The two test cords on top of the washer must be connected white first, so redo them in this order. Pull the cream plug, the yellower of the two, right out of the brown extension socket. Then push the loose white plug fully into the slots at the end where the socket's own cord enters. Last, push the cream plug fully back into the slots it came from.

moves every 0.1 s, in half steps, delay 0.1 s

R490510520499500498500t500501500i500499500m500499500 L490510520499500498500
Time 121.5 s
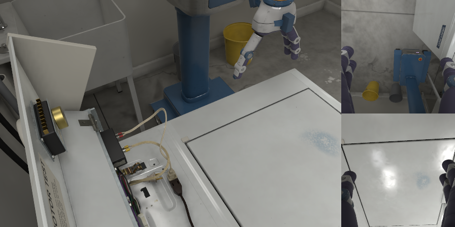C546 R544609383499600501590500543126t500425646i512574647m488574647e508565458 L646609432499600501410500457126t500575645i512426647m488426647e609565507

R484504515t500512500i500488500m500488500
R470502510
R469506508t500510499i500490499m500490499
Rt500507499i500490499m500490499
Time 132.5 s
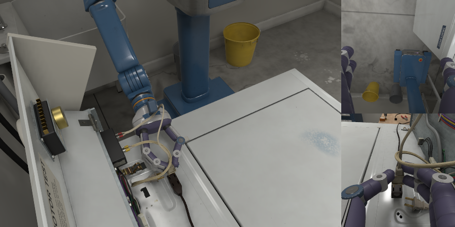C546 R486643340535531412409489460008t500487644i512512646m488513646e439577457 L645609432500600500410500457126t500575645i512426647m488426647e609563508

hold
hold
hold
R497494510
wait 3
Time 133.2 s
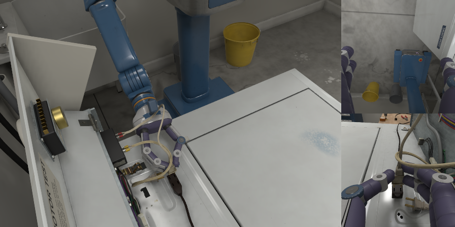C546 R487643340535531412409489460008t500487644i512512646m488513646e439576457 L645609432500600500410500457126t500575645i512426647m488426647e609563508

Rt500534479i500471484m500472485
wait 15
Rt500533479i500471483
hold
hold
hold
hold
hold
hold
hold
hold
hold
hold
hold
R492490503500506500500
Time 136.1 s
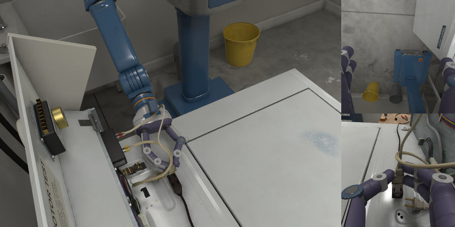C546 R487643340535531412409489460008t500487644i512512646m488513646e439576457 L645609432500600500410500457126t500575645i512426647m488426647e609563508

R490482500500514497500
R489472496501522494500
R487466492501526494500
R484464492504532495500
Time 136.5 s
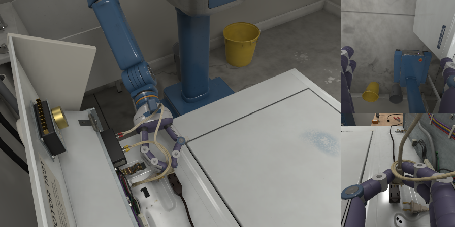C546 R485639338527530409405492470009t500487644i512512646m488513646e442574457 L645609432500600500410500457126t500575645i512426647m488426647e609563508

R484470495506534495500
R486476501511536494500t500535478i500472485m500471485
R486482508514536495500
R486488518516536495500
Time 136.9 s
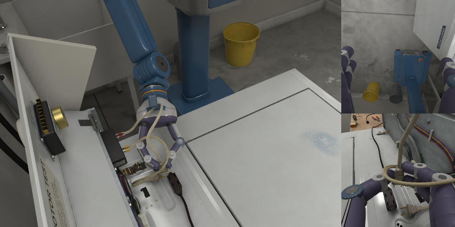C546 R483635336506535407400498493009t500487644i512512646m488513646e450568456 L645609432500600500410500457126t500575645i512426647m488426647e609563508

R488492527520536497500
R491500539523534498500
R496508545528532497500
R499518548531530494500
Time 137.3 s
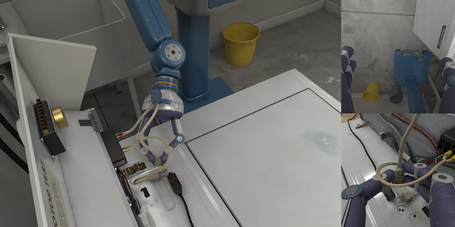C546 R481635341486548414401500516009t500487644i512512646m488514646e459562458 L646609432500600500410500457126t500575645i512426647m488426647e609563508

R497522550534530495500
R484524549536530498500
R467524547538532501500
R456524545544532502500
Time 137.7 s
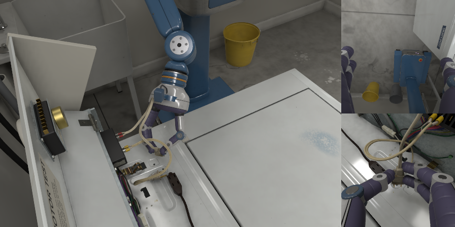C546 R480640351470567432407496537009t500487644i512512646m488514646e467558459 L646609432500600500410500457126t500575645i512426647m488426647e609563508

R453526545549528499500
R467526547554522492500
R485524551555514487500
R508518551550504477500
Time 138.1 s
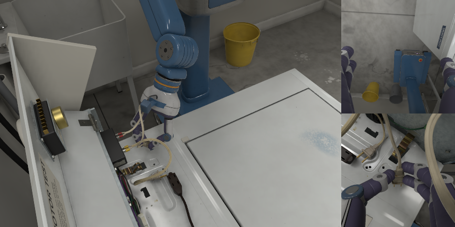C546 R473646360463587467414483549009t500488644i512512646m488514647e470561455 L645609432500600500410500457126t500575645i512426647m488426647e609563508

R524514549547498470500
R535510544540494467500
R536510535533492470500
R525512524522494479500
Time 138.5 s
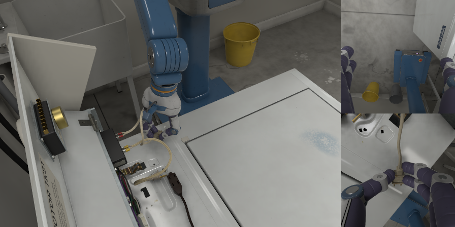C546 R480650369483598495410486541008t500488644i512512646m488514647e471566452 L645609432500600500410500457126t500575645i512426647m488426647e609563508

R515514516512496486500
R504514512505498494500
R497512510
hold
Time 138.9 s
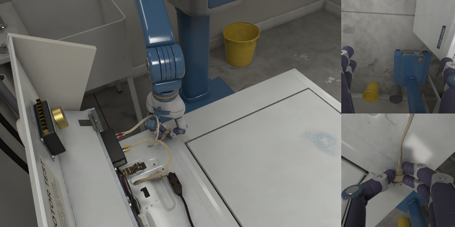C546 R483653371492600503407491537008t500488644i512512646m488514647e472569449 L645609432500600500410500457126t500575645i512426647m488426647e609563508

R495500506500502500500t500533478i500472484
R495500506t500524486i500481490m500480490
Rt500503497i500499497m500498497
Rt500487501i500512500m500511500
